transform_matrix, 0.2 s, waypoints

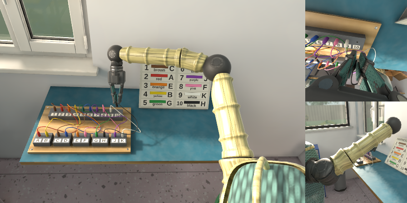R 775 -361 135, -34 36 -87, -84 -54 10, 11. Base. Camera 203 245 931, 37 -62 -69, -81 -58 10
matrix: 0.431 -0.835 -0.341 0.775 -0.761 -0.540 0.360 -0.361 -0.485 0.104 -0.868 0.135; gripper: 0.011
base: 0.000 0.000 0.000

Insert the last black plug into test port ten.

matrix: 0.498 -0.791 -0.356 0.789 -0.669 -0.612 0.422 -0.382 -0.551 0.028 -0.834 0.105; gripper: 0.000
